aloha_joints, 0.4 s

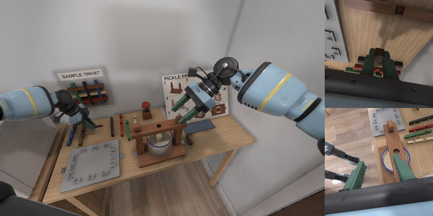R joints 106 16 -82 68 -53 78 -70, 512 38 272, -35 63 -69, 88 48 0, 59. L joints 108 59 -119 61 126 -57 -76, 547 500 62, 16 -30 -94, 89 45 1, 17. Torso joints 464. Base. Camera 160 19 592, 75 17 -64, 22 -98 0
[1.887, 1.033, -2.075, 1.060, 2.205, -0.992, -1.321, 0.15, 1.848, 0.277, -1.427, 1.186, -0.922, 1.360, -1.213, 0.54, 0.464, 0.000, 0.000, 0.000]

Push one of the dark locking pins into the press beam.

[2.058, 1.175, -2.117, 1.493, 1.969, -0.943, -0.959, 0.00, 1.849, 0.277, -1.427, 1.185, -0.922, 1.361, -1.214, 0.54, 0.464, 0.000, 0.000, 0.000]
